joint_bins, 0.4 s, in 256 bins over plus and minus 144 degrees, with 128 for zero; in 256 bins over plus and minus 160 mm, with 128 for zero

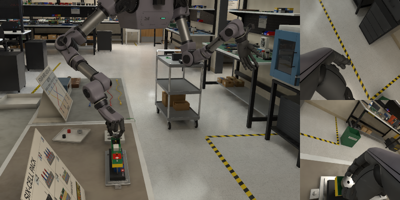R joints -33 45 101 57 -31 -25, 296 -450 106, -2 0 -100, 93 38 -1, 19, tips 14 30 124, 22 65 126, 5 63 125, -12 41 58, -27 38 53. L joints 17 0 114 -20 -106 141, 526 348 388, 81 -4 -58, 44 -61 66, 96, tips 15 12 123, 26 -105 124, 5 -106 125, -16 -106 122, -40 -102 103. Torso joints 766. Base. Camera 1371 -1273 672, -69 67 -29, 69 72 2

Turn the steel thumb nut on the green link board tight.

128 116 128 84 123 180 12 129 128 128 128 128 128 128 128 128 128 129 127 128 129 127 128 128 128 128 128 128 255 128 128 128 128 128 128 128 128 128 128 128 128 128 128 128 128 128 128 128
